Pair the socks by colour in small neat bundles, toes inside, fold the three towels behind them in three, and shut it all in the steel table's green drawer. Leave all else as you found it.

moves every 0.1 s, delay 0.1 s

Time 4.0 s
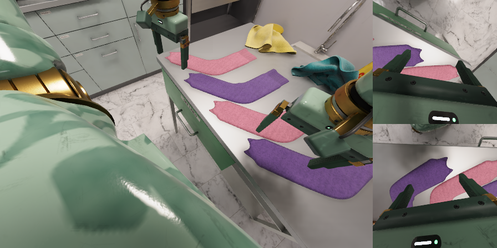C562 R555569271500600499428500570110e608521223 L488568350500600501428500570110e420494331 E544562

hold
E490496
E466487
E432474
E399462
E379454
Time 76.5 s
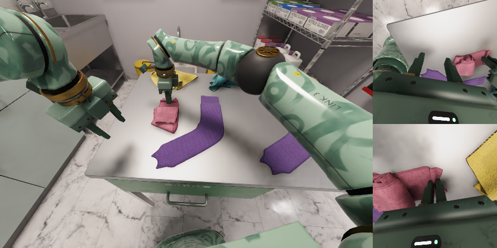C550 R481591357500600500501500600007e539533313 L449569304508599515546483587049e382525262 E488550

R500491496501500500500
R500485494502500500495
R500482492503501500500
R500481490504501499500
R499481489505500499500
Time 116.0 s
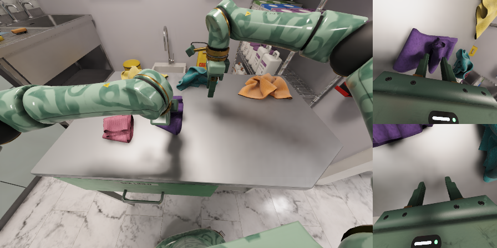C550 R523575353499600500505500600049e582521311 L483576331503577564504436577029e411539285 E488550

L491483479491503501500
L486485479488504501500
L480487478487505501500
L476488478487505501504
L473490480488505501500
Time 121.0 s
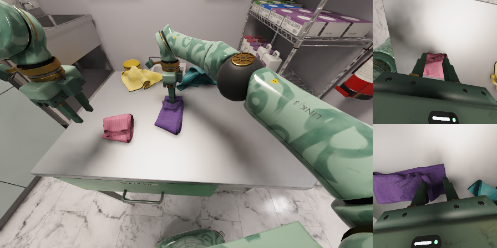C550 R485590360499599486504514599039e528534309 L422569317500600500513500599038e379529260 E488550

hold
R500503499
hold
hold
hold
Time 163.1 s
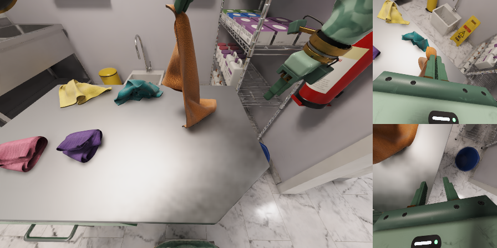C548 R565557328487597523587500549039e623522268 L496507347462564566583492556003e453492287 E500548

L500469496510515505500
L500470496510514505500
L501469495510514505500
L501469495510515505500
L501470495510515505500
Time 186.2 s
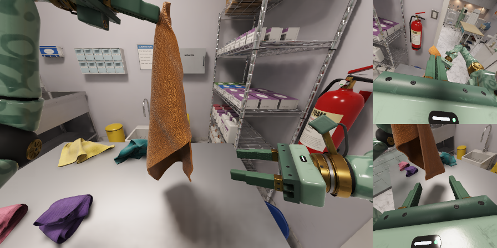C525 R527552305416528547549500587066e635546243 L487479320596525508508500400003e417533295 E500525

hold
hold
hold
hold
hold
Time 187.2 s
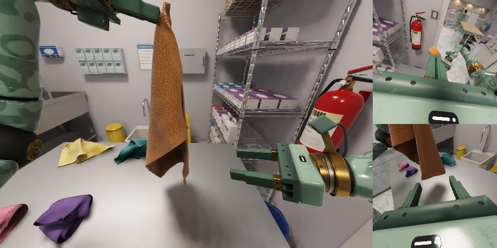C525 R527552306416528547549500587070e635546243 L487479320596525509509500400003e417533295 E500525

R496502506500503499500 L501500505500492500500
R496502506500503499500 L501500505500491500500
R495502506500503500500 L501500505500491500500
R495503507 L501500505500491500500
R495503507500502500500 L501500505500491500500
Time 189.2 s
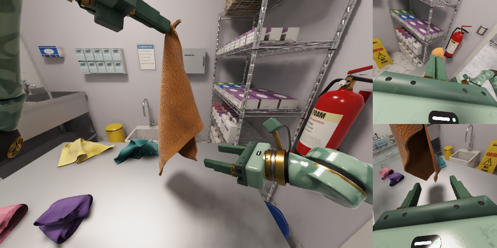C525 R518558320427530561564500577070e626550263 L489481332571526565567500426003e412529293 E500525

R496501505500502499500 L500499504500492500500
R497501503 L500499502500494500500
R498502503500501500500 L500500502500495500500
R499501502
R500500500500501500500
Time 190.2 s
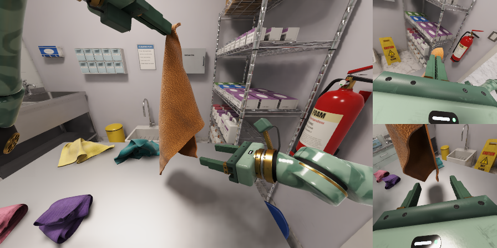C525 R516559323430532564567500574070e623551267 L489481334562526574576500436003e413526292 E500525

hold
hold
hold
hold
hold
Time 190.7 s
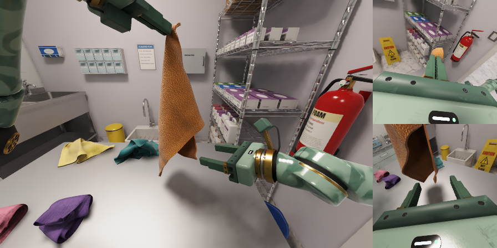C525 R516559323429532563567500574070e623551267 L489481334562526574576500436003e413526292 E500525

hold
hold
hold
hold
hold
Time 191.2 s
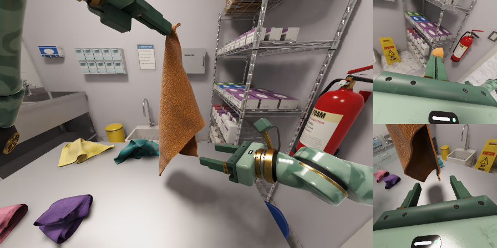C525 R516559323429532563567500574070e623551267 L489481334562526574576500436003e413526292 E500525

hold
hold
hold
hold
hold
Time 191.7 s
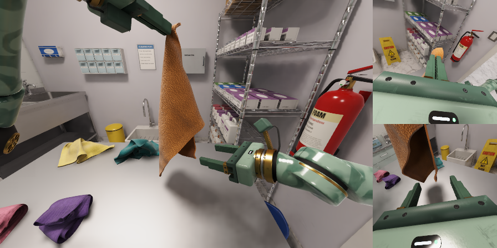C525 R516559323429532563567500574070e624551267 L489481334562526574576500436003e413526292 E500525

hold
hold
hold
hold
hold
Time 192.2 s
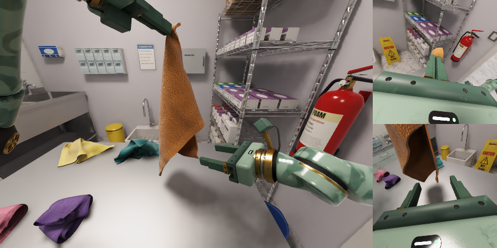C525 R516559323429532564567500574070e624551267 L489481334562526574576500436003e413526292 E500525

hold
hold
hold
hold
hold
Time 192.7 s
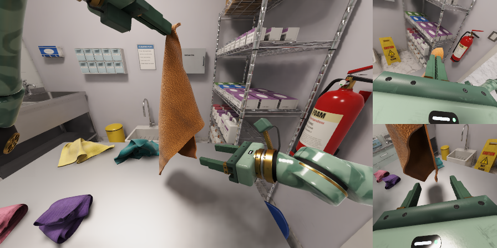C525 R516559323429532563567500574070e624551267 L489481334562526574576500436003e413526292 E500525

hold
hold
hold
hold
hold
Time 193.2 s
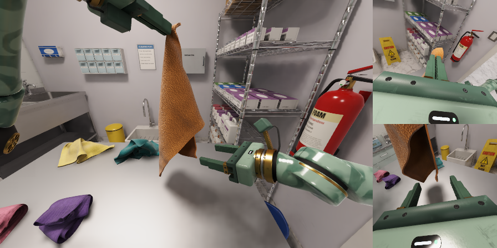C525 R516559323429532563567500574070e624551267 L489481334562526574576500436003e413526292 E500525

hold
hold
hold
hold
hold
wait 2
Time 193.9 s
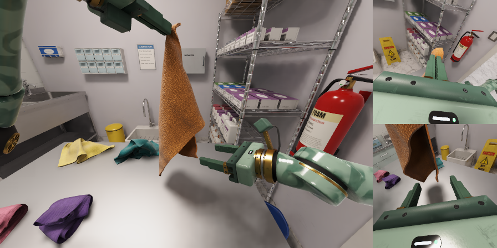C525 R516559323429532563567500574070e624551267 L489481334562526574576500436003e413526292 E500525

hold
hold
hold
hold
hold
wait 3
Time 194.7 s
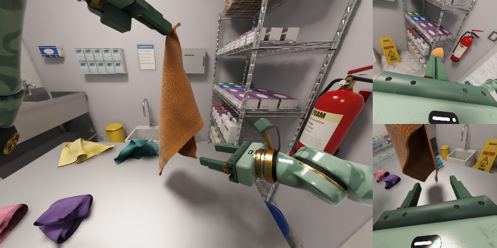C525 R516559323429532563567500574070e624551267 L489481334562526574576500436003e413526292 E500525

hold
hold
hold
hold
hold
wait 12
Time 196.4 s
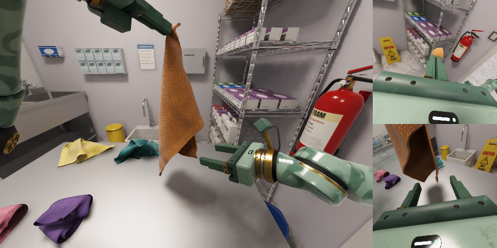C525 R516559323429532563567500574070e624551267 L489481334562526574576500436003e413526292 E500525

hold
hold
R501492498501499501500
R503484497502498502500
R505477496503497503500
R505473495503496504500
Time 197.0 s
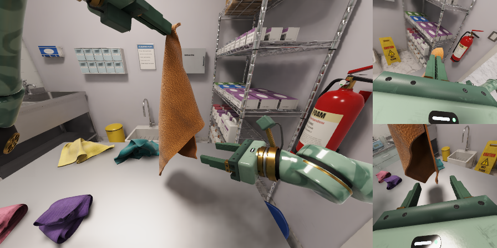C525 R517556323428530563566500575070e624550266 L489481334562526574576500436003e413526292 E500525

R505471494503495504500
R506471494504496504500e508489488
R505473495504496504500e507488489
R505476495503496504500e504491491
R504480496502497503500
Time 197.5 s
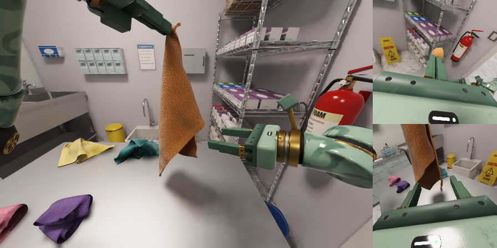C525 R519542320422521559560500580070e628545260 L489481334562526574576500436003e413526292 E500525

R503485497502498502500
R501492498
hold
hold
hold
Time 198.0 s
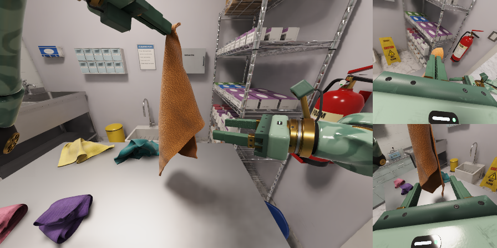C525 R521536319420517557558500582070e629543258 L489481334562526574576500436003e413526292 E500525

R499508500499501499500
R499518501498501498496
R497526502497502497500
R495530504497503496496
R493530506497503496500
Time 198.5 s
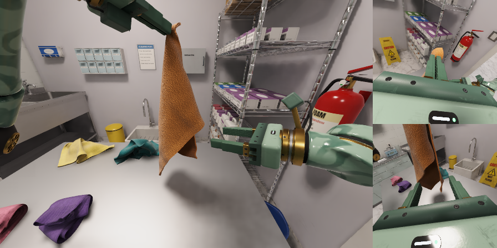C525 R520544320421521558560500580063e628545259 L489481334562526574576500436003e413526292 E500525

R492528507497503496500
R490525508497504496500
R489523509497504496493e488505517
R488520510498502497500
R486516511499501498496
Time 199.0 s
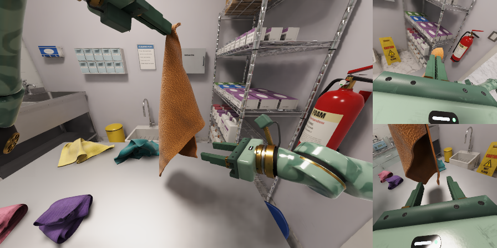C525 R515558325427530561564500577056e624551267 L489481334562526574577500436003e413526292 E500525

R484513513 L500500499
R483510514
R486507511
R489505508
R494502504
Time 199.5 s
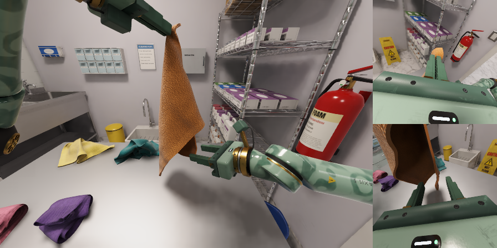C525 R507564331427531561564500576052e616555275 L489481334562526574577500436003e413526292 E500525

hold
R500499500
hold
R499499500500500500496
R497501502
R493503505
R491505507
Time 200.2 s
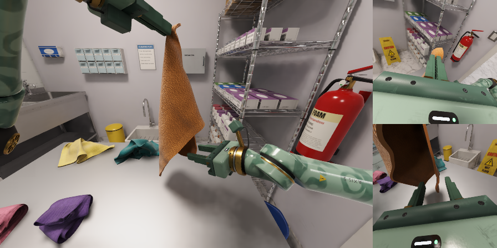C525 R505565333427531561565500576048e614556277 L489481334562526574576500436003e413526292 E500525

R491505507
R495503504
R498500501500500500497
R500499500500500500497
hold
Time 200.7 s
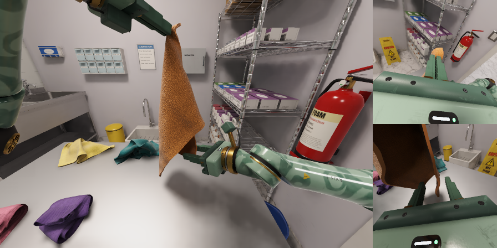C525 R502567335427531561564500576047e611558280 L489481334562526574576500436003e413526292 E500525

hold
hold
hold
R500499499500500500492
hold
R500499499500500500491
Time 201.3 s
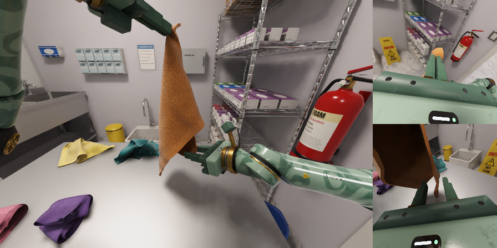C525 R502567335427531561564500577037e611558280 L489481334562526574576500436003e413526292 E500525

hold
R500499499500500500491
hold
R500499500500500500491
hold
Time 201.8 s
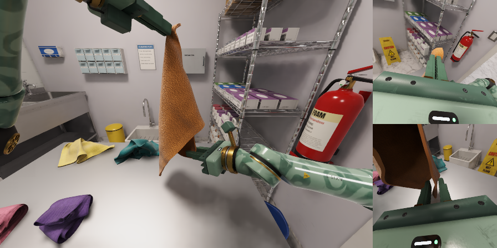C525 R502567335427531561564500577019e611557280 L489481334562526574576500436003e413526292 E500525

R500500499
hold
hold
hold
hold
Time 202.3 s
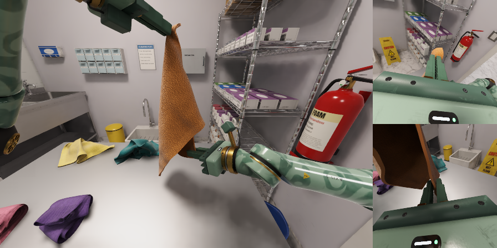C525 R502567335427531561564500577010e611558280 L489481334562526574576500436003e413526292 E500525

hold
hold
hold
hold
hold
hold
hold
hold
hold
hold
hold
hold
hold
hold
hold
hold
hold
hold
hold
hold
hold
hold
hold
hold
hold
hold
hold
hold
hold
hold
hold
hold
hold
hold
hold
hold
hold
hold
hold
hold
hold
hold
hold
R500499500500500500495
R500499500500500500495
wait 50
R508497499498498497500e508486496 L496499497500501500500
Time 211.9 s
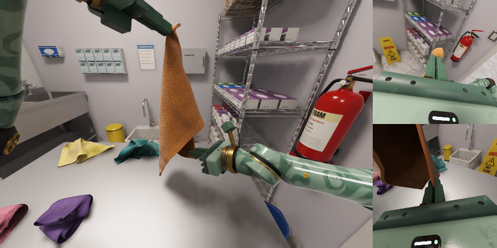C525 R502567336427531561564500577004e611557280 L489481334562526574576500436003e413526292 E500525

R516494500496496494500e512473493 L492500495
R524491501495494492500e515464488 L489501493499502501500
R528489501494493490500e514464486 L488502492498503502500
R531487501493493489500 L488503492498504502500
R530487501492492488500 L489504492499504501500
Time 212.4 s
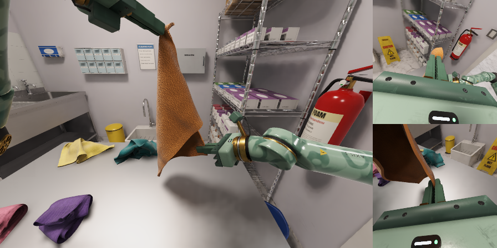C525 R511564336427543553558499581004e616545275 L485482332564528571574500433003e409527291 E500525

R528488501492492488500 L492504492499503501500
R527487501493492488500 L494505492498503501500
R527486501498493488500 L496506492498503502500
R528486502502494487500 L497508493498503502500
R528486504505495486500 L498510493498502503500
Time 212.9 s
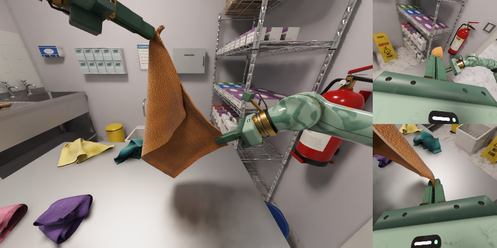C525 R526557337432563538547497588004e619535271 L481485328568531567570500429003e405528289 E500525

R528485505505495485500 L498512494497502503500
R527485505505495485500 L498513494497502503500
R526485505505495486500 L498515493497503502500
R526485506505495486500 L498516493498503502500
R525485506505495486500 L499517493498503503500
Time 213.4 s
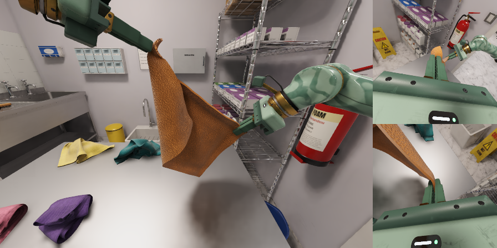C525 R541549340446575538535479591004e619528268 L480492325569537562567500426003e402531288 E500525

R523484507505495486500 L499518492498503503500e497510500
R521483507505494486500 L500519490498503503500
R519483508505492487500 L502520489498503502500
R519483509505490489500 L505521488498504502500
R518483510504489490500 L508523487498504503500
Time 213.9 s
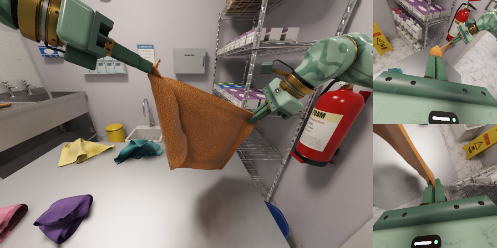C525 R553541344460583540518464592004e617520268 L480502321570542557563500422003e399537288 E500525

R517482511504489489500 L511525485498505503500
R516481512504489489500 L514528483498505502500
R515481513504490489500 L516529482498505502500
R514483513504490490500 L517528482498504502500
R512485512504491491500 L516526483498504502500
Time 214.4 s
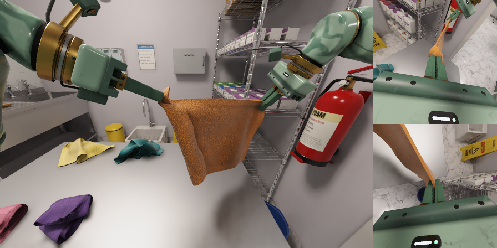C525 R561532350468587538492457590004e611513270 L487516313573547550557500418003e398544288 E500525

R509487509503493493500 L513522486499503502500
R507490507502495495500 L510517489499503502500
R505494504502497497500 L505509493
hold
R502499501
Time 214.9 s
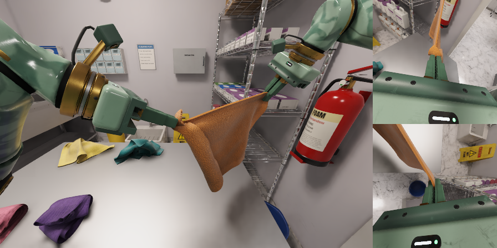C525 R565526354472588538476455586004e605509272 L493526308574549546553500415003e400549289 E500525

hold
hold
hold
E498504
E487522
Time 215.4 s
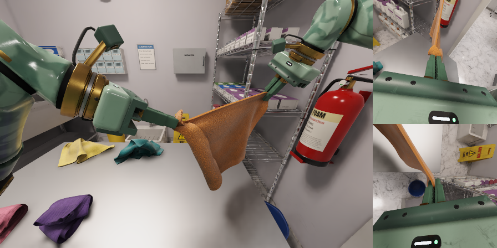C525 R565526354472588538476455586004e605509273 L493526308574549546553500415003e400549289 E500525

E473547
E461566
E462564
hold
hold
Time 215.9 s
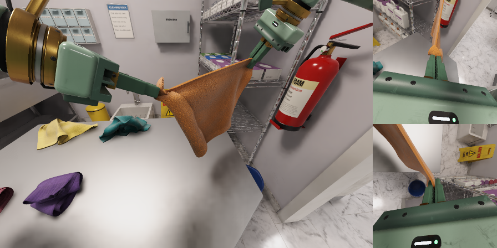C538 R548521363468588535465455582004e598504287 L483521308568549555563500422003e393544278 E493538

hold
hold
hold
hold
hold
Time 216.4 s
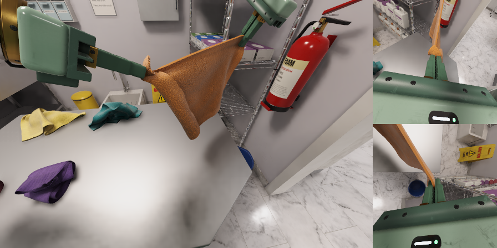C542 R542519366466588533461455581004e596502292 L480520308565549558566500425003e391542274 E490542

hold
hold
hold
hold
hold
hold
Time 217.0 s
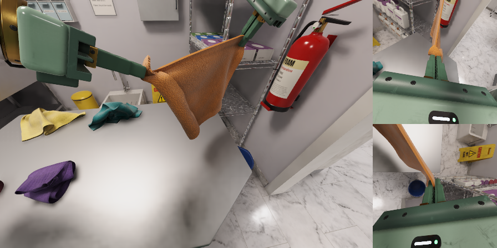C542 R542519366466588533461455581004e596502292 L480520308565549558566500425003e391542274 E490542

hold
hold
hold
hold
hold
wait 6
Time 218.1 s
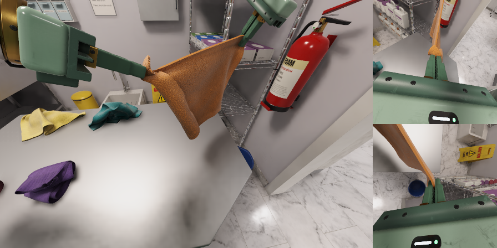C542 R542519366466588533461455581004e596502292 L480520308565549558566500425003e391542274 E490542

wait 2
R501501505502500499500 L506500495501503502500
R500502509503498497500 L514501491503506503500
R500503513505496496500 L522502489505510504500
R498502515506495496500 L526502488507512504500
R497502515507495496500 L529501487508513505500e521505515
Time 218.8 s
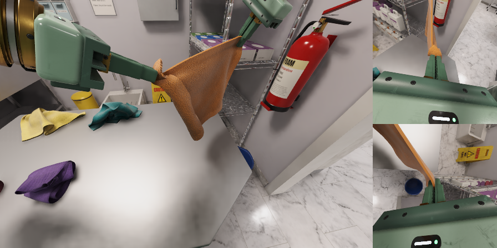C542 R542520369468588535456453577004e594502293 L486520305569549554559507419003e394542276 E490542

R497503514507495496500 L530501487508514505500e525507516
R496503513507495496500 L531502489507514504500e526506515
R495503512507495496500 L531502491507513504500e525505513
R494502510507495496500 L531502492508513504500
R494501508506494496500 L532502492508513504500
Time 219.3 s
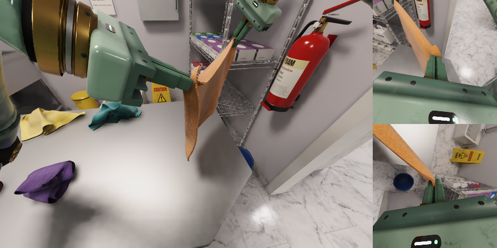C542 R540522376470586542445449566004e590503295 L502522300576548544538522410003e407545284 E490542

R494502507506494496500 L533502493508513504500
R493503507505495497500 L533502495507512503500
R491502506505495497500 L534502496507512503500
R490501504505495497500 L534502496508511503500
R488501503505495496500 L535502496508512502500e534508506
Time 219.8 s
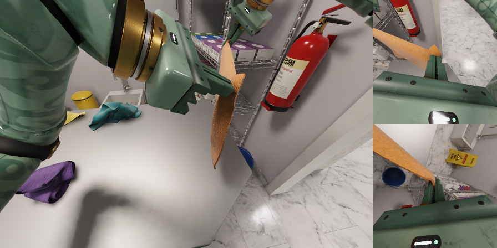C542 R536523380471584547436447555004e588504297 L519523298581548533516536408003e421547289 E490542

R487502502505495496500 L535502497508512502500e534509505
R487502502505495497500 L533502498507511502500e532506503
R489502501504496498500 L529501499507509502500e527503502
R491500500503497498500 L524501499505507502500e522502501
R493500500503497498500 L518501499504506501500
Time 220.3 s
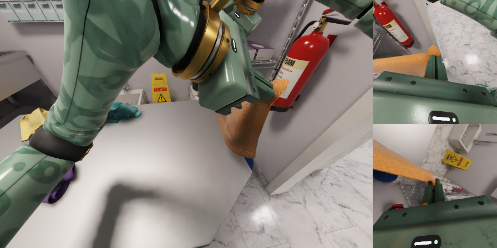C542 R530525381472582551429447546004e586504298 L535524297585547525499548412003e437550291 E490542

R496499500 L510500499502504501500
hold
hold
hold
hold
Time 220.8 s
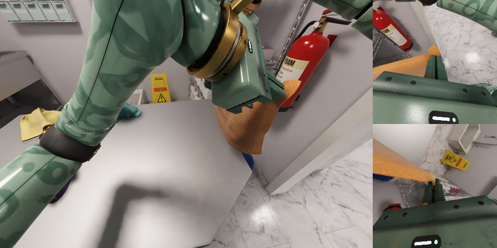C542 R528525381472581552427447543004e585505298 L538525297585548522495550414003e441550291 E490542

hold
hold
hold
hold
hold
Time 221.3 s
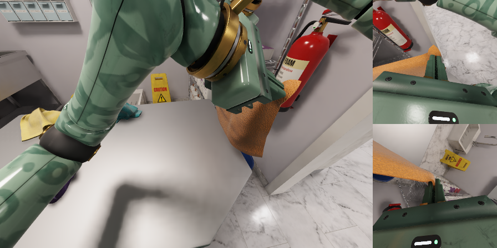C542 R528525381472581552427447543004e585505298 L538525297585548522495550414003e441550291 E490542

hold
hold
hold
hold
hold
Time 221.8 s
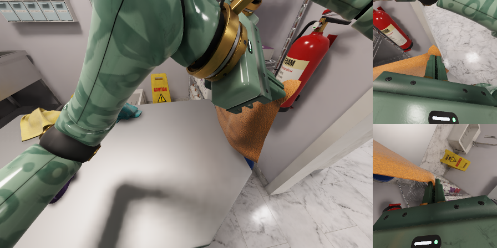C542 R528525381472581552427447543004e585505298 L538525297585548522495550414003e441550291 E490542

hold
hold
hold
hold
hold
